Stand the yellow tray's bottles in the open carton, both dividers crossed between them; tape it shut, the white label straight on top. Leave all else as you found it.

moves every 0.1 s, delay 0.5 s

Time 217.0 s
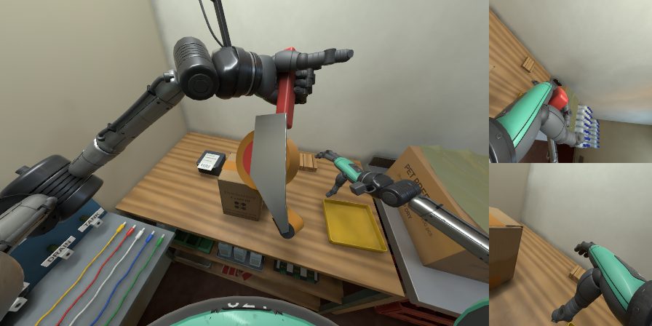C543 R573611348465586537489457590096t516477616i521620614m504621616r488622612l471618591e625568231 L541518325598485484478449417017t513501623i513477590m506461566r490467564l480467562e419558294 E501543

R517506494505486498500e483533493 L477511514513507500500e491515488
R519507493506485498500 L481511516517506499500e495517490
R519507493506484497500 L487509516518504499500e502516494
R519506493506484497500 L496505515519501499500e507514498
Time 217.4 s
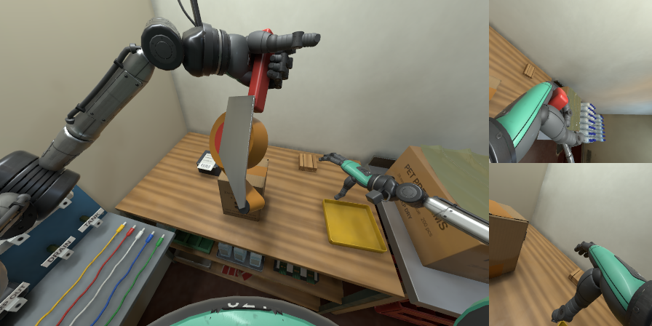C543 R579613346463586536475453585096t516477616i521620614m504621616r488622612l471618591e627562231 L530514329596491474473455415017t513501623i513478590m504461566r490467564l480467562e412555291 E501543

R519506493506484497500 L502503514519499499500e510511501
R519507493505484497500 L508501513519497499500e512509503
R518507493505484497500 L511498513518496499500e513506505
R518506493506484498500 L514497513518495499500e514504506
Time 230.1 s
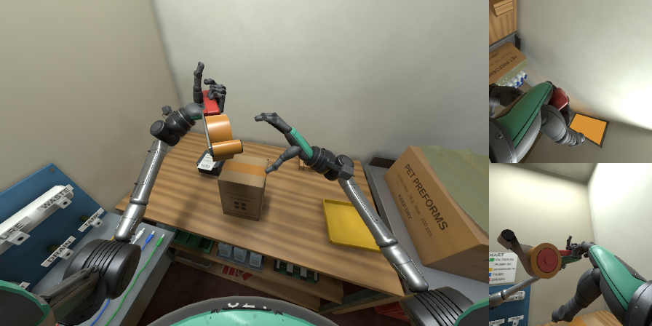C543 R512567336402519494481417552096t516477616i521620614m504621616r488622612l471618591e588599251 L485534370537409517420460456017t513501623i513478590m505461565r491467563l480467562e435595271 E501543

Le498501498
L501499500497500499500
hold
L500498500497500499500
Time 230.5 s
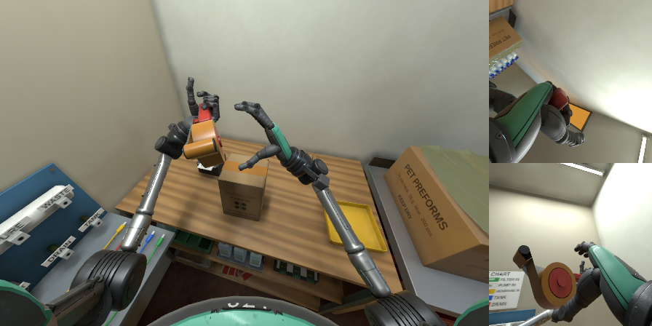C543 R499557328400502491495409541096t516477616i521620614m504621616r488622612l471618591e576603250 L479540371521405522411472464017t513501623i513478590m505461565r491467563l480467562e439598268 E501543

L500498501
R500500500
hold
hold
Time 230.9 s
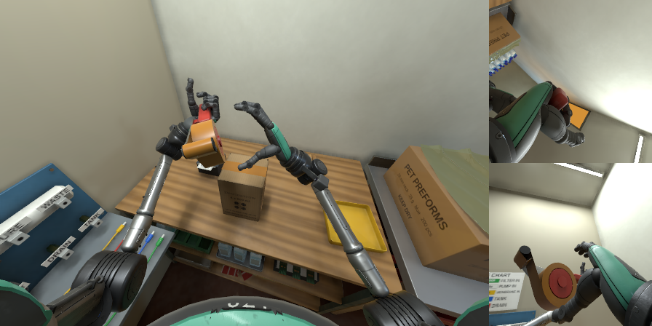C543 R499557328400501491495409541096t516477616i521620614m504621616r488622612l471618591e575603250 L478541371519405523410474464017t513501623i513478590m505461565r491467563l480467562e438598267 E501543

hold
E511494
E533482
E555470
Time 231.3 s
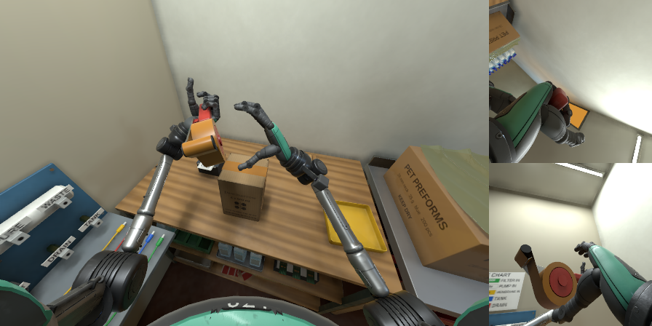C543 R499557328400502491495409541096t516477616i521620614m504621616r488622612l471618591e575603251 L479540371518405524410474465017t513501623i513478590m505461565r491467563l480467562e439598267 E501543

E561467
E546475
hold
hold
hold
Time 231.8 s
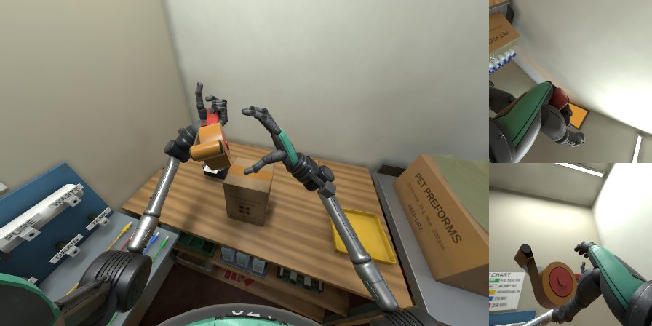C541 R506558328400502498498409541096t516477616i521620614m504621616r488622612l471618591e576604245 L488541372520405522408474471017t513501623i513478590m505461565r491467563l480467562e442599271 E505541

hold
hold
hold
R486504501501499502500
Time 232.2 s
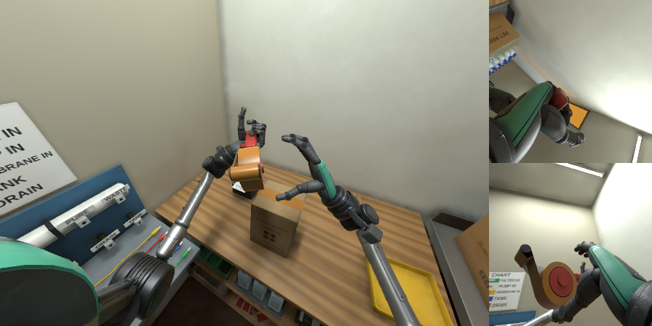C535 R524560325401502517505409541096t516477616i521620614m504621616r488622612l471618591e578607231 L516544372524405518404474489017t513501623i513478590m505461565r491467563l480467562e451601281 E516535

R473508503502498504500
R468506504
R471502504500499501500
R477499503
R484499502
R492499501
